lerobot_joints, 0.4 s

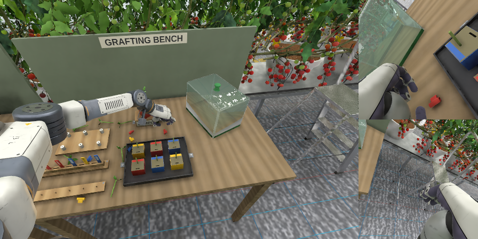R joints 51 116 -38 111 108 -62 5, 393 -517 411, 0 0 -100, 100 0 0, 96, tips 15 -12 123, 21 106 124, 4 106 125, -13 107 122, -28 104 102. L joints 69 41 -91 63 111 -40 -62, 663 242 51, 15 6 -99, -41 91 0, 16, tips 17 -25 106, 17 -68 107, 6 -43 73, -10 -40 65, -21 -39 59. Torso joints 769. Base. Head 15 45. Camera 129 21 664, 68 18 -71, 26 -97 0
{"right_j1.pos": 51.4, "right_j2.pos": 115.9, "right_j3.pos": -37.7, "right_j4.pos": 110.8, "right_j5.pos": 108.1, "right_j6.pos": -62.3, "right_j7.pos": 4.6, "right_grip.pos": 100, "right_thumb_x.pos": 14.9, "right_thumb_y.pos": -12.0, "right_thumb_z.pos": 123.1, "right_index_x.pos": 21.1, "right_index_y.pos": 105.7, "right_index_z.pos": 124.2, "right_middle_x.pos": 3.9, "right_middle_y.pos": 106.3, "right_middle_z.pos": 125.3, "right_ring_x.pos": -12.6, "right_ring_y.pos": 106.7, "right_ring_z.pos": 121.6, "right_little_x.pos": -28.1, "right_little_y.pos": 104.4, "right_little_z.pos": 102.2, "left_j1.pos": 69.4, "left_j2.pos": 41.2, "left_j3.pos": -90.6, "left_j4.pos": 63.5, "left_j5.pos": 110.8, "left_j6.pos": -40.0, "left_j7.pos": -62.3, "left_grip.pos": 16, "left_thumb_x.pos": 16.7, "left_thumb_y.pos": -24.8, "left_thumb_z.pos": 105.7, "left_index_x.pos": 17.2, "left_index_y.pos": -67.7, "left_index_z.pos": 107.1, "left_middle_x.pos": 6.2, "left_middle_y.pos": -43.5, "left_middle_z.pos": 73.3, "left_ring_x.pos": -10.0, "left_ring_y.pos": -40.3, "left_ring_z.pos": 65.3, "left_little_x.pos": -21.5, "left_little_y.pos": -39.2, "left_little_z.pos": 58.8, "t1.pos": 769.5, "forward.pos": 0.0, "left.pos": 0.0, "turn_left.pos": 0.0, "pan.pos": 14.8, "tilt.pos": 44.9}

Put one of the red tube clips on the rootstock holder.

{"right_j1.pos": 51.4, "right_j2.pos": 115.9, "right_j3.pos": -37.7, "right_j4.pos": 110.8, "right_j5.pos": 108.1, "right_j6.pos": -62.3, "right_j7.pos": 4.6, "right_grip.pos": 100, "right_thumb_x.pos": 14.9, "right_thumb_y.pos": -12.0, "right_thumb_z.pos": 123.1, "right_index_x.pos": 21.1, "right_index_y.pos": 105.6, "right_index_z.pos": 124.3, "right_middle_x.pos": 3.9, "right_middle_y.pos": 106.3, "right_middle_z.pos": 125.3, "right_ring_x.pos": -12.6, "right_ring_y.pos": 106.7, "right_ring_z.pos": 121.6, "right_little_x.pos": -28.1, "right_little_y.pos": 104.4, "right_little_z.pos": 102.2, "left_j1.pos": 68.5, "left_j2.pos": 40.7, "left_j3.pos": -90.3, "left_j4.pos": 62.9, "left_j5.pos": 110.6, "left_j6.pos": -39.2, "left_j7.pos": -63.5, "left_grip.pos": 17, "left_thumb_x.pos": 16.8, "left_thumb_y.pos": -24.2, "left_thumb_z.pos": 106.4, "left_index_x.pos": 17.2, "left_index_y.pos": -69.1, "left_index_z.pos": 107.9, "left_middle_x.pos": 6.2, "left_middle_y.pos": -43.5, "left_middle_z.pos": 73.9, "left_ring_x.pos": -10.0, "left_ring_y.pos": -40.3, "left_ring_z.pos": 65.9, "left_little_x.pos": -21.5, "left_little_y.pos": -39.2, "left_little_z.pos": 59.7, "t1.pos": 769.4, "forward.pos": 0.1, "left.pos": -0.1, "turn_left.pos": 0.0, "pan.pos": 14.7, "tilt.pos": 44.9}
